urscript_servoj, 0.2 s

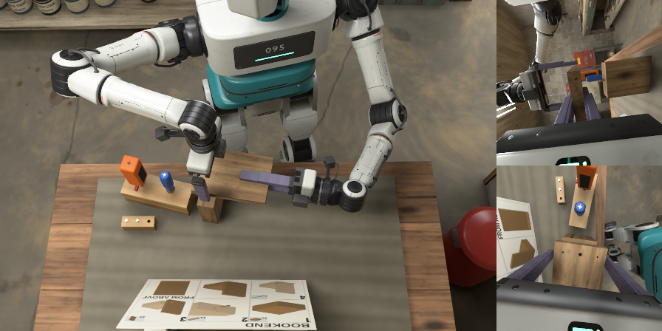R joints -42 133 64 110 -57 91 -10, 390 -219 247, 0 0 -100, -91 41 0, 128. L joints 54 9 -45 75 126 -73 20, 425 -141 241, -41 -91 -1, 1 1 -100, 20. Torso joints 384. Base. Camera 890 -201 1401, -39 6 -92, 22 97 -3
servoj([-0.7321, 2.3195, 1.1230, 1.9173, -0.9980, 1.5900, -0.1804]) # right
rq_move(0) # right
servoj([0.9448, 0.1645, -0.7926, 1.3021, 2.2053, -1.2779, 0.3529]) # left
rq_move(216) # left
set_torso([0.384])
set_base([0.000, 0.000, 0.0000])

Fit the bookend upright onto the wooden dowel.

servoj([-0.6946, 2.3340, 1.1351, 1.8732, -0.9585, 1.6365, -0.1996]) # right
rq_move(80) # right
servoj([0.9417, 0.1638, -0.7902, 1.3037, 2.2092, -1.2761, 0.3511]) # left
rq_move(255) # left
set_base([0.000, 0.000, 0.0002])
